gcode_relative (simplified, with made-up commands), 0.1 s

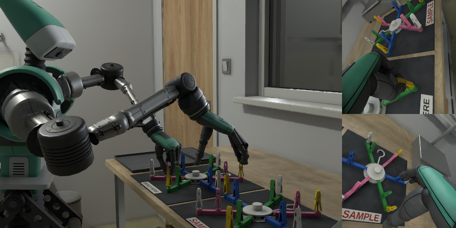R 523 -285 187, 0 0 -100, 100 0 0, 96, tips 15 -12 123, 21 106 124, 4 106 125, -13 107 122, -28 104 102. L 433 25 78, 5 -2 -100, -73 68 -5, 0, tips 15 -37 124, 16 -57 125, 7 -45 63, -10 -43 56, -22 -41 51. Base. Camera 248 -1278 441, 15 98 -13, 99 -15 -2

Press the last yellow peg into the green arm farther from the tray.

T2 G91 G1 X0.2 Y0.0 Z2.0
